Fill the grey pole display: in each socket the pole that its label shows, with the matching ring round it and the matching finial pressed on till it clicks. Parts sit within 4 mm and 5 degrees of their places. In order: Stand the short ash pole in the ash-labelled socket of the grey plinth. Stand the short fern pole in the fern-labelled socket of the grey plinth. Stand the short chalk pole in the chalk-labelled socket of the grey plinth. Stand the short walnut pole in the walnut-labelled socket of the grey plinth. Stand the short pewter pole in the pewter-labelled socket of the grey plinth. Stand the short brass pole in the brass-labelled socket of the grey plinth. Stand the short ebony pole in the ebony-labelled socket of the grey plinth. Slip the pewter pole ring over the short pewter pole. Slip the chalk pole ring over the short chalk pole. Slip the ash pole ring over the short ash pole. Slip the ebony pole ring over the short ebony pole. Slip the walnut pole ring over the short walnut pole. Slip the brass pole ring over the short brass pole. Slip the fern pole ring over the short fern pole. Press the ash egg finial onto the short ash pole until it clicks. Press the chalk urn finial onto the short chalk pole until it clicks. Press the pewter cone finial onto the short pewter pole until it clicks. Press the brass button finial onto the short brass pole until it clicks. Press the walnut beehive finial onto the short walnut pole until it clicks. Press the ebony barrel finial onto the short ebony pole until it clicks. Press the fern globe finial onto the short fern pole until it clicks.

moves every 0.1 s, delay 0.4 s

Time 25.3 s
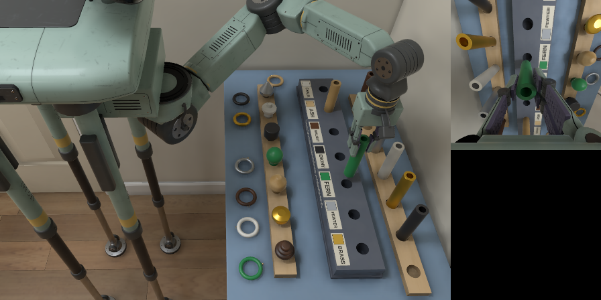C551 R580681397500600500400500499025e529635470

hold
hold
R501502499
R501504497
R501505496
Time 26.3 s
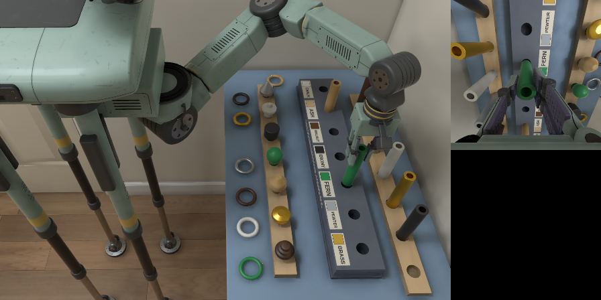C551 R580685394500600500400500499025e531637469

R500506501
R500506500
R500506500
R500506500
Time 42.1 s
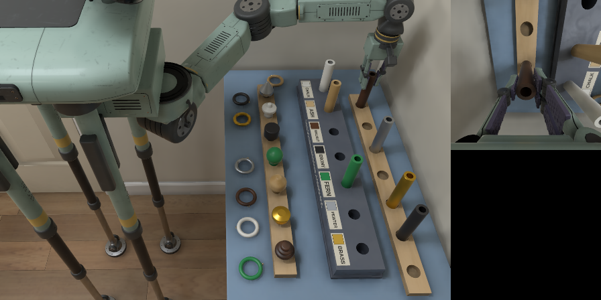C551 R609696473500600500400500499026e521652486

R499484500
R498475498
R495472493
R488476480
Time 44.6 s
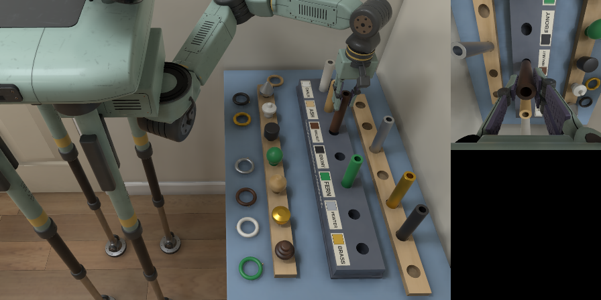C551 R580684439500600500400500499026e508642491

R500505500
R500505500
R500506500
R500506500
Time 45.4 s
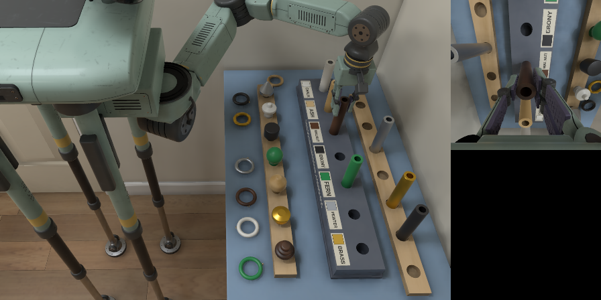C551 R580689439500600500400500499026e508645491

R500505500
R500506500
R500506500
R500505500
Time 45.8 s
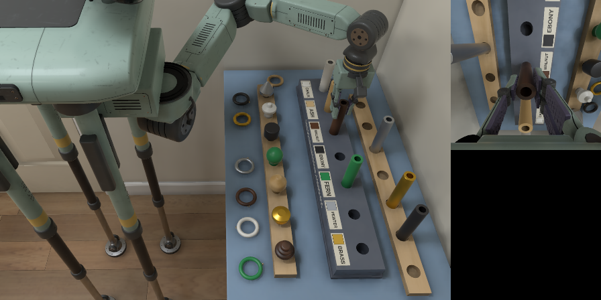C551 R580691439500600500400500499026e508646492

hold
hold
R500501500500500500519
R500500500
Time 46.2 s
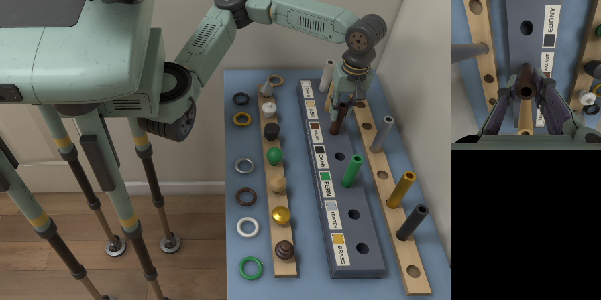C551 R580694439500600500400500499026e508647492

R500499500
hold
hold
hold
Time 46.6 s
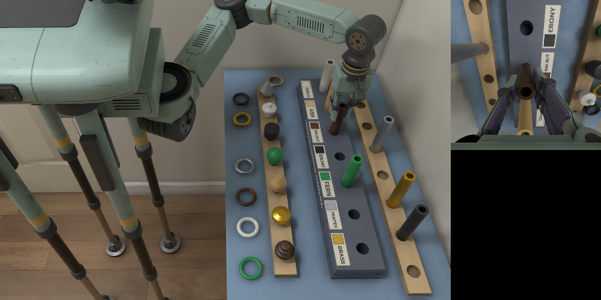C551 R580694439500600500400500499026e508647492

R500492500
R500482500
R502468500
R505461499
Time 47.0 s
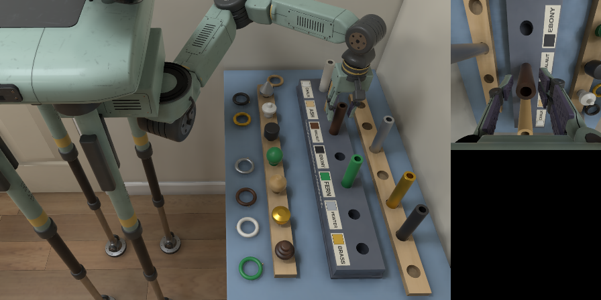C551 R580694439500600500400500499045e508647492

R515467496
R526482493
R539499488
R546510484
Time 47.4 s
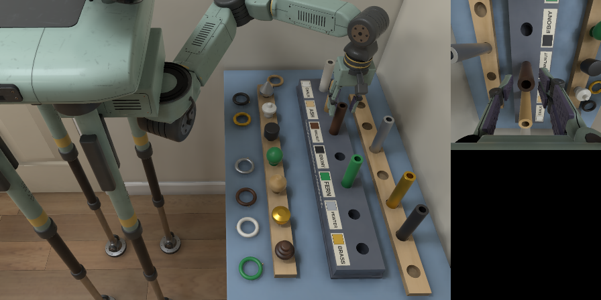C551 R580687439500600500400500499045e508644491

R546514480500500500500
R540513481
R530510485
R518507491
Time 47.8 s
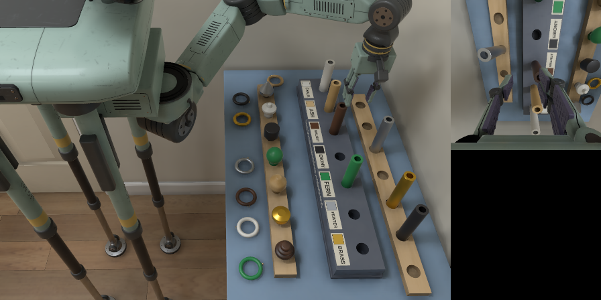C551 R590678436500600500400500499045e517640484

R509503495
hold
hold
hold
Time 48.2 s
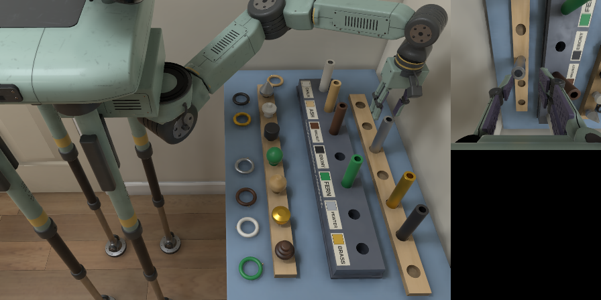C551 R606683429499600500400499499045e530642473

R500507501
R501515502
R501524501
R500527501
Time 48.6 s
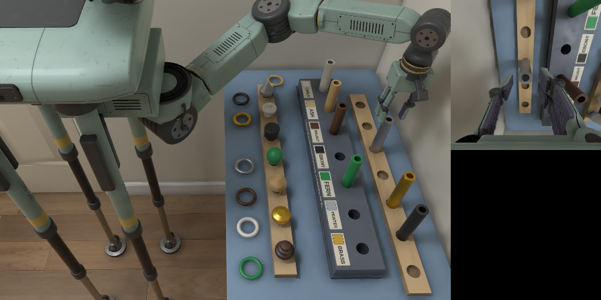C551 R608683427500600500400500499045e532643471

R500523500
R500514500
R500507500
hold
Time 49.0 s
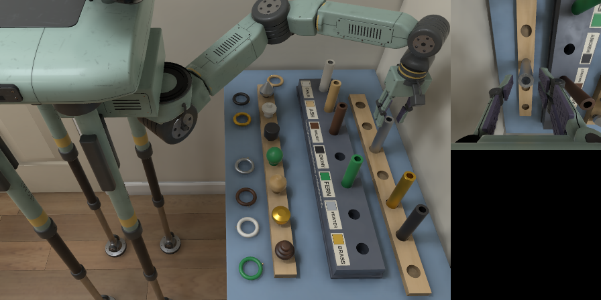C551 R609689428500600500400500499045e532645472

hold
R500499500500500500471
hold
hold
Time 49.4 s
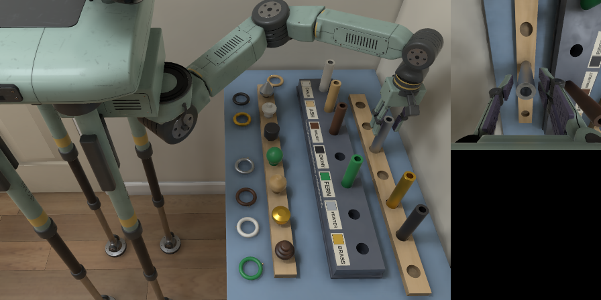C551 R609696428500600500400500499045e532648474

hold
hold
hold
hold
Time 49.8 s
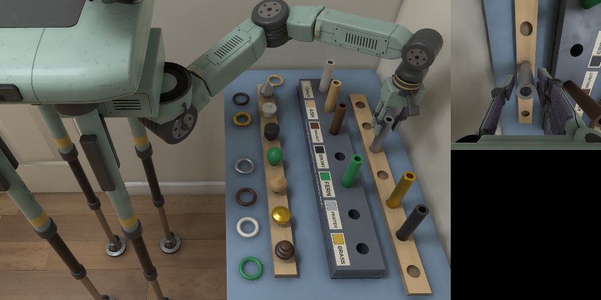C551 R609696428500600500400500499040e532648474

hold
hold
hold
R500493500
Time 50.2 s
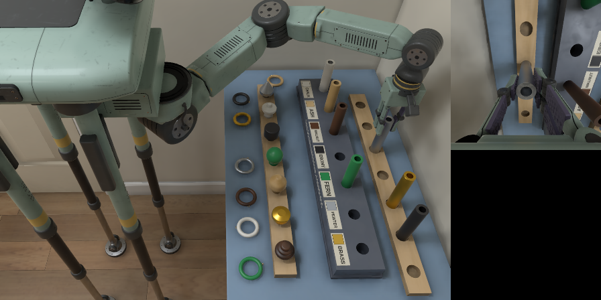C551 R609696428500600500400500499026e532648474

R500485499
R499477498
R498475494
R494479481
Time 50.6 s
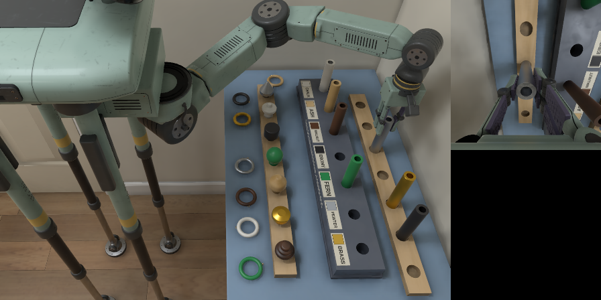C551 R609696428500600500400500499026e532648474

R490484466
R486490456
R485492452
R484494449
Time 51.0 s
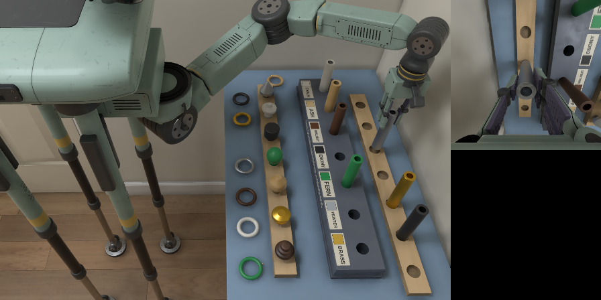C551 R608687426500600500400500499026e532645472

R483496449
R482496450
R480495451
R475495453
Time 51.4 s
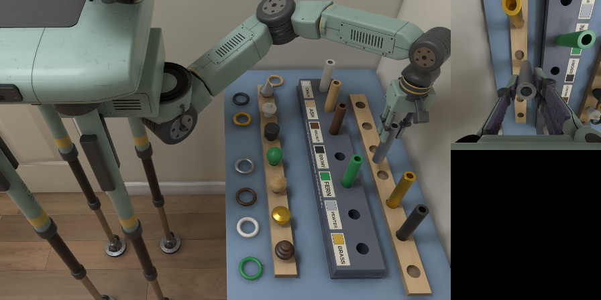C551 R602682408500600500400500499026e535641466

R471496456
R469499464
R470502474
R479506484
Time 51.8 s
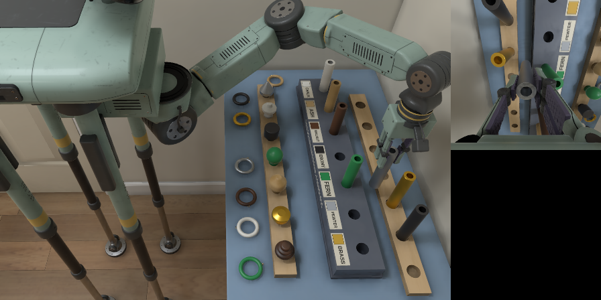C551 R594681388500600500400500499026e539638458

R490508492
R496507497
hold
hold
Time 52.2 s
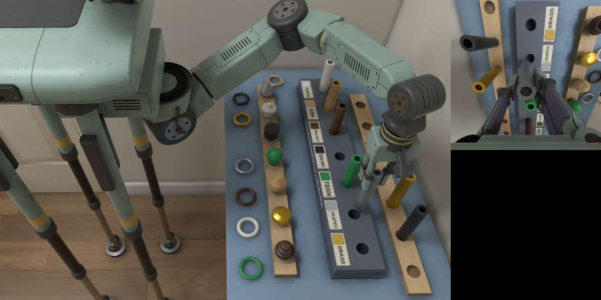C551 R582681374501600500400501499026e540635453

hold
hold
R500501499
R500503497
R500505496
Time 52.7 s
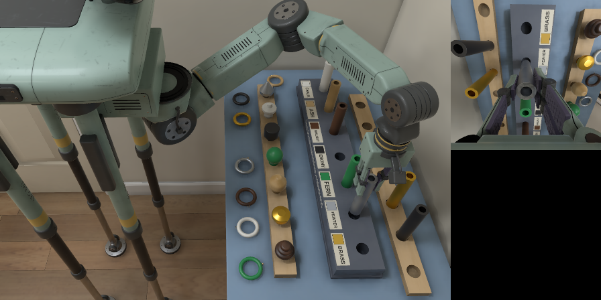C551 R580683373500600500400500499026e541636453

R500505498
R499505499
R500506500
R500506500
R500506500
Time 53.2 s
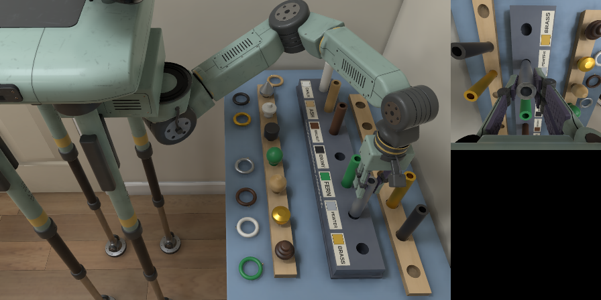C551 R580685372500600500400500499026e541636452

R500505500
R500505500
R500506500
R500506500
